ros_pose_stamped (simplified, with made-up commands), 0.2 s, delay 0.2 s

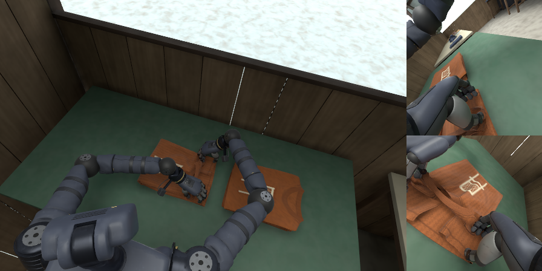R 606 -216 30, -1 -10 -100, 5 99 -10, 39, tips 15 20 124, 21 74 126, 4 74 125, -13 75 121, -28 76 109. L 395 -172 31, -3 -14 -99, 22 96 -14, 38, tips 15 -21 124, 21 -74 126, 4 -74 125, -12 -75 122, -28 -77 109. Base. Camera -34 -195 1078, 60 2 -80, 13 -99 7
right_pose: {position: {x: 0.6057, y: -0.2156, z: 0.0303}, orientation: {x: -0.024, y: -0.998, z: 0.050, w: 0.003}}
right_gripper: {position: 0.0392}
right_thumb: {thumb_x: 0.0153, thumb_y: 0.0197, thumb_z: 0.1242}
right_index: {index_x: 0.0207, index_y: 0.0742, index_z: 0.1257}
right_middle: {middle_x: 0.0040, middle_y: 0.0736, middle_z: 0.1252}
right_ring: {ring_x: -0.0128, ring_y: 0.0749, ring_z: 0.1214}
right_little: {little_x: -0.0276, little_y: 0.0764, little_z: 0.1090}
left_pose: {position: {x: 0.3947, y: -0.1723, z: 0.0307}, orientation: {x: -0.114, y: -0.991, z: 0.071, w: 0.007}}
left_gripper: {position: 0.0384}
left_thumb: {thumb_x: 0.0149, thumb_y: -0.0207, thumb_z: 0.1244}
left_index: {index_x: 0.0209, index_y: -0.0741, index_z: 0.1255}
left_middle: {middle_x: 0.0038, middle_y: -0.0742, middle_z: 0.1252}
left_ring: {ring_x: -0.0124, ring_y: -0.0751, ring_z: 0.1218}
left_little: {little_x: -0.0278, little_y: -0.0765, little_z: 0.1094}
base: {forward: 0.0000, left: 0.0000, turn_left: 0.000}

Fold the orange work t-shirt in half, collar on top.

right_pose: {position: {x: 0.6078, y: -0.2080, z: 0.0300}, orientation: {x: -0.020, y: -0.999, z: 0.050, w: 0.003}}
right_gripper: {position: 0.0391}
right_thumb: {thumb_x: 0.0152, thumb_y: 0.0198, thumb_z: 0.1241}
right_middle: {middle_x: 0.0040, middle_y: 0.0741, middle_z: 0.1255}
right_ring: {ring_x: -0.0126, ring_y: 0.0744, ring_z: 0.1213}
right_little: {little_x: -0.0273, little_y: 0.0764, little_z: 0.1090}
left_pose: {position: {x: 0.3964, y: -0.1672, z: 0.0301}, orientation: {x: -0.110, y: -0.991, z: 0.071, w: 0.007}}
left_gripper: {position: 0.0406}
left_thumb: {thumb_x: 0.0148, thumb_y: -0.0189, thumb_z: 0.1250}
left_index: {index_x: 0.0209, index_y: -0.0741, index_z: 0.1256}
left_middle: {middle_x: 0.0038, middle_y: -0.0742, middle_z: 0.1250}
left_little: {little_x: -0.0280, little_y: -0.0770, little_z: 0.1097}
base: {forward: 0.0000, left: 0.0000, turn_left: -0.001}
